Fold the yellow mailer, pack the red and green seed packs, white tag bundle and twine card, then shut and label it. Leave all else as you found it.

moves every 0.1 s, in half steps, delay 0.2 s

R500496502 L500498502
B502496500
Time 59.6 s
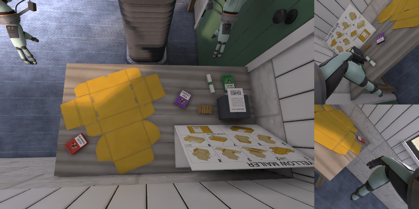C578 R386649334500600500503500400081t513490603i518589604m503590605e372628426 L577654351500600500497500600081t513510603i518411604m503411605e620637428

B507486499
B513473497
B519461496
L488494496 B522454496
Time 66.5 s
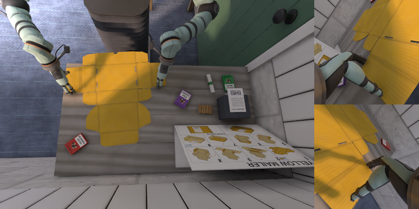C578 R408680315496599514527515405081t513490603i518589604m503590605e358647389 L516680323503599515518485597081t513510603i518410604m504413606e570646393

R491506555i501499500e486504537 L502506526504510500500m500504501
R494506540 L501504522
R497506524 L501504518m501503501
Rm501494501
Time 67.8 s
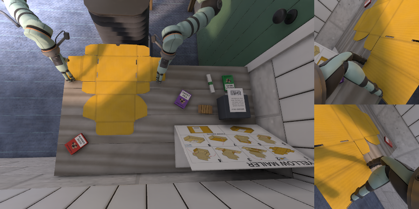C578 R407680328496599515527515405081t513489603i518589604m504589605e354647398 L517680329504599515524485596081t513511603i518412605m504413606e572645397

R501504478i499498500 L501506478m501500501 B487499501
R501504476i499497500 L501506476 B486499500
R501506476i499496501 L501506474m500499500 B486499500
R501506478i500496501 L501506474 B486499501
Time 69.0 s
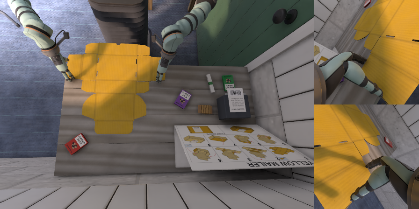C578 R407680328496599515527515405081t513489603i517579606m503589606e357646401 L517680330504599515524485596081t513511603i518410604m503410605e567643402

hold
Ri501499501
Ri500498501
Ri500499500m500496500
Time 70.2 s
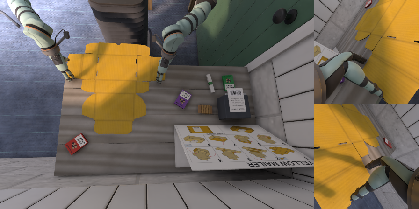C578 R411674328497599512527512405080t513489603i517578607m504586606e358646399 L517676327497599516523485596081t513511603i518411604m504409605e568642401

R593496525494502498500 L501482480506488534500
R593500525494500498500 L499486476506488532500
R591504523492500498500i500502499 L497488474506488532500
R589510523492500496500 L495490474506488534500
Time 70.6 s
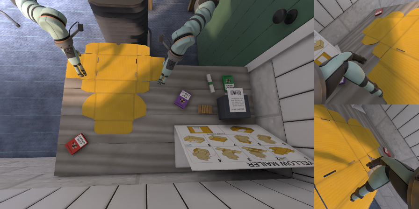C578 R428672332498600507526508404081t513489603i518587605m504589605e369651395 L517672323475595519518486597081t513511603i518411604m503410605e568641400

R575532518492500496500 L495492476506488532500
R559556513492500496500 L495492476506488532500
R532550508 L493492476506488534500
R508530504 L493492476506488532500
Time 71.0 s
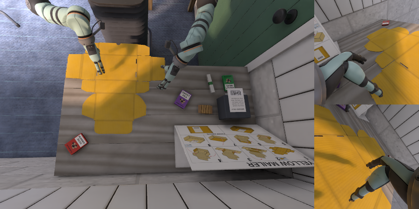C578 R447678336499600501526502403081t513489603i517586605m504589605e381656396 L515670317450584520513484598081t513511603i518411604m503410605e565643399

R498520502 L493492474506488532500
R496518500502500500500i501504499 L493496472506488532500
R496514502492500500500i501505498m502500502 L494498472506486532500
R496512506480500501500 L493498474506486532500
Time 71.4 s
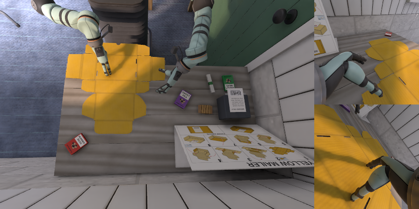C578 R450682337501600497526497403081t513489603i517586605m502590604e381657397 L513667311429568518509482598081t513511603i518411604m503410605e561645397

R496512508474500501500i500503499 L491494474506488534500
R496512508470498500500t501502501i500502499m501501501 L491494476506488532500
R496512508468498500500 L489498475506488532500
R494512508468500500500t502503501e477502521 L489500475506488532500
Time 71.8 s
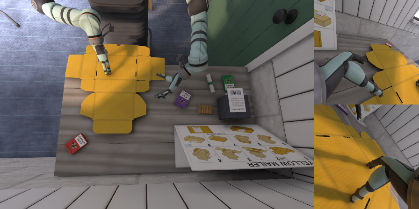C578 R450681337500598481525482405081t512488603i518588604m503590605e378658401 L511667305412546514504479598081t513511603i518411604m503410605e556647395

R496512504470500500500 L489502475506486532500
R496512504474498501500 L485502475506486532500
R496512502484498501500i500499500 L457500484503492520500
Rt502502501 L424498496
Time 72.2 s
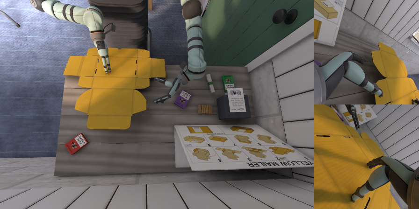C578 R450681338500590457526459413081t512489603i518590604m503591606e375659406 L508666298402519506501474597081t513511603i518411604m503410605e548649392

L410496501e458518500
Rt503502501m502498500 L414496501
R496514492512500499500 L444496499
R495516488528500500500m502497501 L480498499
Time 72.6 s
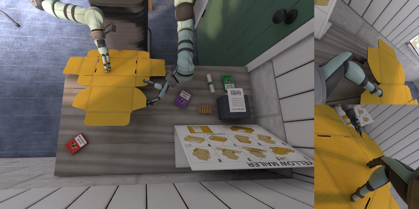C578 R450681339500589455526456414081t512490603i518589604m503592605e375659406 L490666298402517505500474597081t513511603i518411604m503410605e540652391

R495518488536500500500t503502501m501496501
R497518488538500500500e513492473 L500496502
R497518490536500502500e512490471 L493474514500498508500
R496518492534500500500m501496502 L486450533499496516500
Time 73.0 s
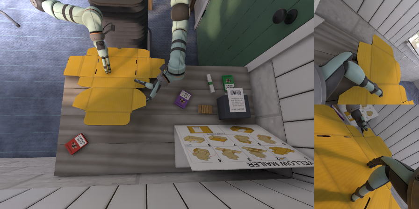C578 R450681337500597477525478406081t512489603i518589604m504591604e378658402 L488666298401516505500474597081t513511603i518411604m503410605e539653391

R496518494528500500500m501496502 L485434553499496512500
R496518498522498501500t503503501 L484430569
R496518502514498499500m501496502 L488438583
R496518502508500500500t502504501 L493452591i501501501
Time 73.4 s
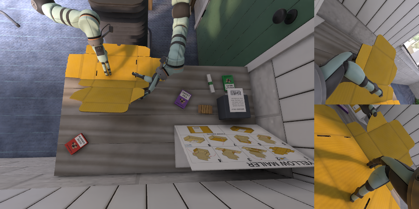C578 R450682336500600495525495403081t513488603i518589604m503590604e381657397 L485655306400509501499474597081t513511603i517410604m503410605e544657402

Rm502495503 L497468596e526518571
L499482600i501502501e518518579
Rm502494503 L499498598e516516583
R498518502 L499510586e510512580
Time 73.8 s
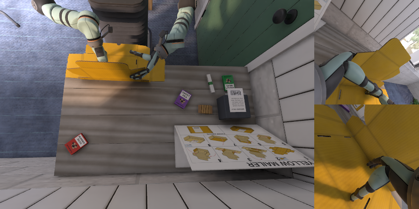C578 R450682336501600497525497403081t513489603i518589604m503591604e381657397 L484646327400509501499474597081t513511603i518412604m503410605e550661418

Rt501503501 L501504524i500499500e505502522
Rt501503501m502493503 L505490452m500502500e501490452
Rm502492503 L513492413m500503500e500484422
L525502401e496480420
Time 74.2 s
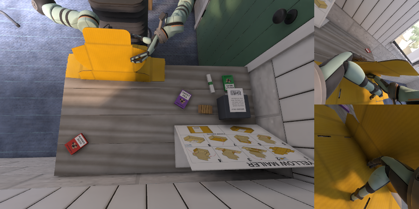C578 R450682337501600497525497403081t513490603i518589604m503592605e381657397 L484646338400509502499474597081t513511603i518412605m503409605e552661422

L539516404e494478430
Rm502492502 L551526413i499498499m500499500e495478442
Rt501504501 L566528430m500499500e500480456
L572528452
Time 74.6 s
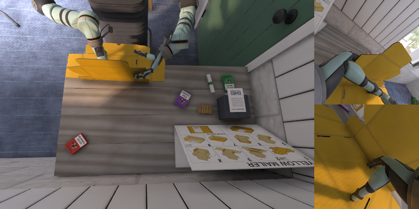C578 R450682336501600497525497403081t513489603i518589604m503591605e381657397 L491648317400508503501474597081t513511603i518412605m504411605e551657407

L553518471
Rt501505501 L525506487
R496518502m502491502 L508502496
Rt502506502m502491503 L502500498
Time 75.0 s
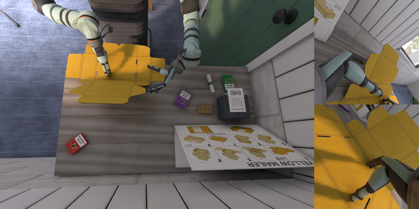C578 R450682336501600497525497403081t513489603i518589604m503591605e381657397 L503653308400508502500474597081t513511603i517413605m503410605e552654402

hold
Rt501506502m502490503
Rt501507501
hold
Rt501506501
Rt501505500m502489502 L498500498
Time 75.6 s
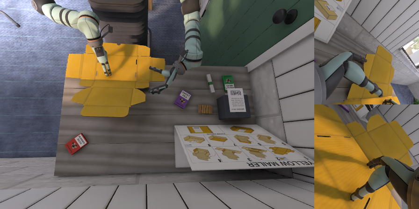C578 R450682337501600497525497403081t513490603i518589604m503591605e381657397 L504653307400509502500474597081t513511603i517413605m503410605e552654402

Rt501503500
hold
hold
Rm502489503
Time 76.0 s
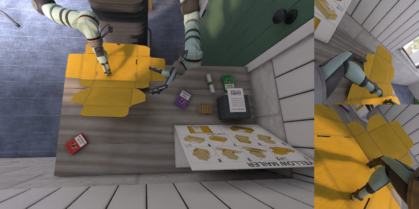C578 R450682336501600497525497403081t513490602i518589604m503590605e381657397 L504653307400509502500474597081t513511603i517413605m504410605e552654402

hold
Rt500504501m502488503
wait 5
R496516502 L507530514509506489500
Rm502487502 L513562525517510479500
R498516502506498502500 L516572529519512475500
Rt499504500 L508570530519512473500
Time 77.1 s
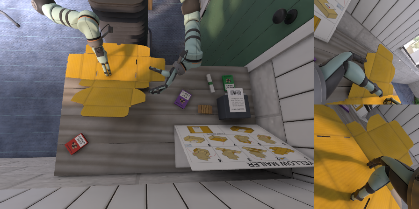C578 R450682336501600497525497403081t514490603i518589604m504590605e381657397 L505659309401514505501470595081t513511603i517413605m503410605e554653403

L477552527517508479500
L449528525511506485500
Rt499504501 L456494534506504492500
L476464545i501497499
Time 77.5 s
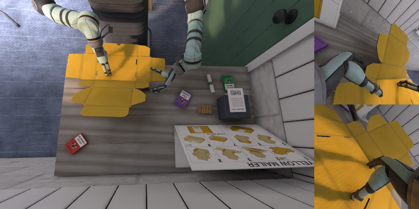C578 R450682336500600497525497403081t513491602i518589604m503590605e382657397 L503673316405529515501457590081t513511603i517413605m503410605e556652404

L478460547
L470468540e505508522
L461474528i501498499
L453478517
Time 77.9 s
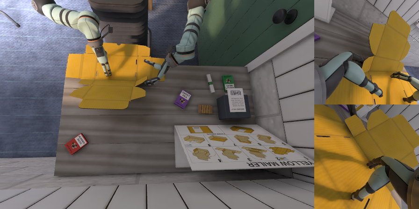C578 R450682336500600497525497403081t513491603i518589604m503590605e382657397 L496667325406531516501456590081t513511603i518411604m503410605e560653410

L446488505i501500500
L446498495
L453508484
L459518480
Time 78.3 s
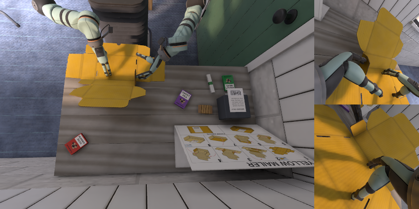C578 R450682336500600497525497403081t513491603i518589604m503590605e382657397 L486664328406531516501456590081t513511603i518411604m503410605e556655408

R496516504 L467524478
L475526477i499499499
Rm502488503 L487516487
L498498500
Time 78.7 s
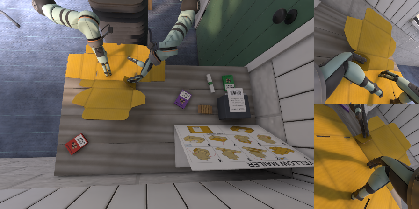C578 R450682336500600497525497403081t513492603i518589604m503590605e382657397 L478668323406530517502456590081t513511603i518412605m504411605e549656404

L513468527494500498500
L527442555490500501500e539502546
L542442568490500501500e545500560
L552456571490500501500
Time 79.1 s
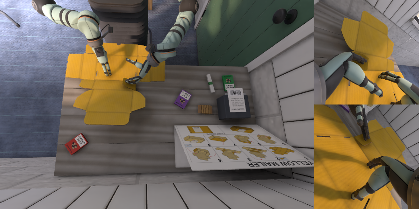C578 R450682336501600497525497403081t513492603i518589604m503590606e382657397 L479665326406532516501459591081t513511603i517414605m504411605e553656408

Rm502487502 L562474571488502503500
L572492568488502503500
L576500568490502501500
L574502570490502501500e531484596
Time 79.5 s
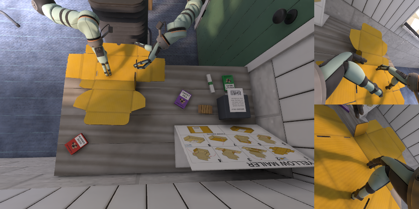C578 R450682336500600497525497403081t513492603i518589604m503590606e382657397 L491657342406532512501467594081t513511603i517414605m504410605e565655426

L572510570488502501500e515486601
Rm502487501 L566524567488502501500e503486598
L547548562490502501500e481498589
L529572557490500501500e460512576
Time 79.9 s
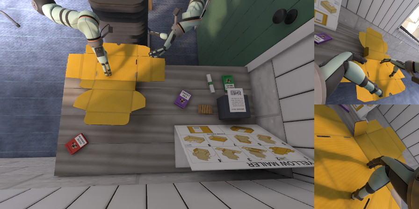C578 R450682336500600497525497403081t513492603i518589604m503590606e381657397 L508659357406534509501476597081t513511603i517414605m504410605e569651448

L519584553492500500500e455516564
L513584549e457512550
L494578546
L470568542
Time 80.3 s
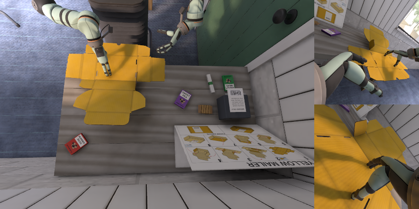C578 R450682336500600498525498403081t513492603i518589604m503590605e382657397 L514676369406534507501482598081t513511603i517414605m504410605e559654463

L439540527
L413510513
Rm502487503 L402494507e446520509
L406486507e444518509
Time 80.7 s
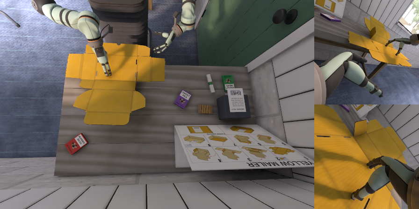C578 R450682336500600498525498403081t513492603i518589604m503590605e382657397 L505688377406533507501482598081t513511603i517414605m504410605e549657468

L422482508e456512508
L440476509i501496499e466506508
L460456500i501495498e482504501
L479434489i502494498e499504488
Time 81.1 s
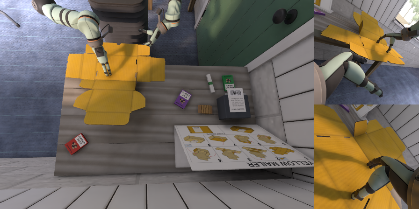C578 R450682336500600497525497403081t513492603i518589604m503590605e382657397 L486685379406534507501482598081t513511603i517415605m504410605e538660471

L490432470498502500500i503494498e510512467
L496442456e513518449
Rm503486502 L497456452i502494498
L499472452
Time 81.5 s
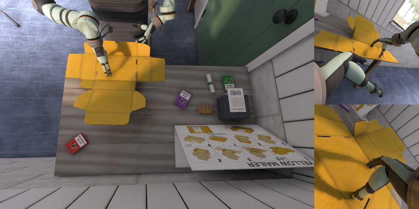C578 R450682336500600498525498403081t513492603i518589604m503590605e382657397 L482673375406534507501482598081t513511603i517412604m502410605e539662465

L500486458
L502492468m502499500
Rm502486502 L514496491i501500500m502498500
L529500516i499502501m502496499
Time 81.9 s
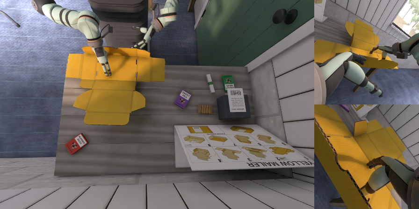C578 R450682336500600497525497403081t513492603i518589604m504590605e382657397 L481668366406534508502482598081t513511603i519408603m502413606e541665455

L546508536i499503501e523480547
L560518545m501496499e525472557
L566530541m500497499e529470553
L564536527
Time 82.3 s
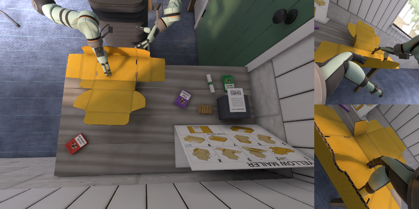C578 R450682336500600497525497403081t514492603i518589604m504590605e382657397 L489670370406534507502483598081t513511603i518411604m504410605e546660463

L538508492m499500500
L506474458m499502500
L483466449
Rt498503501 L470472456
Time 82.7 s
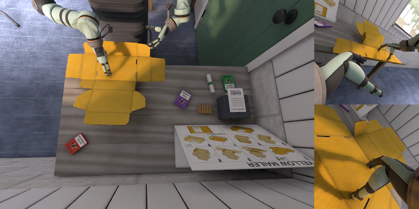C578 R450682336500600497525497403081t513492603i518589604m504590605e382657397 L499673372406534508502483598081t513511603i518412604m504409605e552658462

L458478468e480520461
L451480481i501498499
Rt498503500 L448488501
L449496519
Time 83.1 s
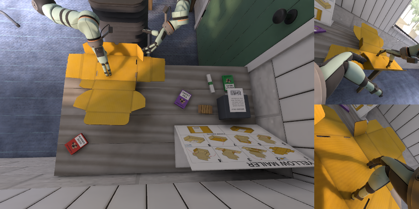C578 R450682336500600497525497403081t513492603i518589604m504589605e382657397 L491667363406534508502483598081t513511603i517411604m504410605e549662453

L453506529
Rm502487502 L460516532m500500501
L468524532i500500501e464500538
L476528529m500501501
